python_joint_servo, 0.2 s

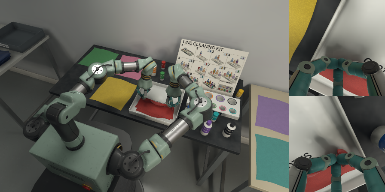R joints 104 36 -109 80 -110 112 -25, 537 -265 47, -17 -7 -98, -85 -48 19, 2, tips 0 -9 144, 7 4 144, -9 4 144. L joints 102 -10 -109 48 -99 112 -12, 538 -70 48, -17 8 -98, 85 -49 -18, 1, tips 0 8 143, 5 -1 142, -11 -4 144. Torso joints 241. Base. Camera -173 -342 946, 61 22 -76, 35 -94 0
right.servo_j([1.820, 0.625, -1.901, 1.396, -1.919, 1.960, -0.435])
right.gripper.move(0.002)
right.move_thumb(0.000, -0.009, 0.144)
right.move_index(0.007, 0.004, 0.144)
right.move_middle(-0.009, 0.004, 0.144)
left.servo_j([1.772, -0.178, -1.902, 0.834, -1.720, 1.948, -0.206])
left.gripper.move(0.001)
left.move_thumb(0.000, 0.008, 0.143)
left.move_index(0.005, -0.001, 0.142)
left.move_middle(-0.011, -0.004, 0.144)
torso.move(0.241)
base.move(0.000, 0.000, 0.000)

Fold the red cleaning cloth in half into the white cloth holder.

right.servo_j([1.789, 0.597, -1.905, 1.331, -1.921, 1.937, -0.462])
right.gripper.move(0.000)
right.move_thumb(0.000, 0.001, 0.138)
right.move_index(-0.006, -0.004, 0.135)
right.move_middle(0.005, -0.003, 0.135)
left.servo_j([1.736, -0.222, -1.931, 0.712, -1.725, 1.958, -0.286])
left.gripper.move(0.020)
left.move_thumb(0.000, -0.011, 0.130)
left.move_index(-0.018, 0.011, 0.122)
left.move_middle(0.019, 0.010, 0.122)
